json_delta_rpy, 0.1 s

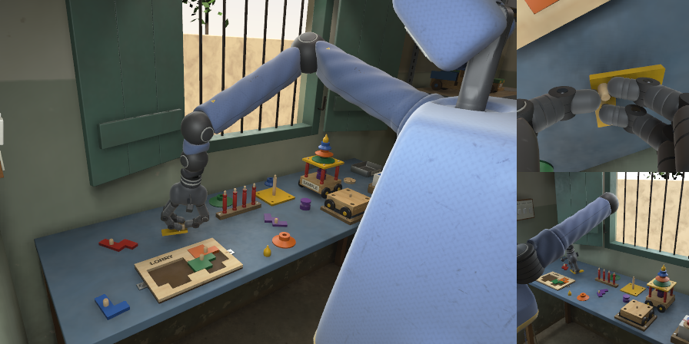R 742 86 42, 28 -2 -96, 55 82 15, 2, tips 0 -14 158, 15 14 161, -15 7 159. Camera -105 616 619, 65 -66 -36, -70 -72 5

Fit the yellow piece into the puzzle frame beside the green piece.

{"arm": {"position": {"x": -4.0, "y": 3.1, "z": 0.7}, "rotation": {"roll": -0.2, "pitch": -0.3, "yaw": 3.6}, "grip": 0.00}}
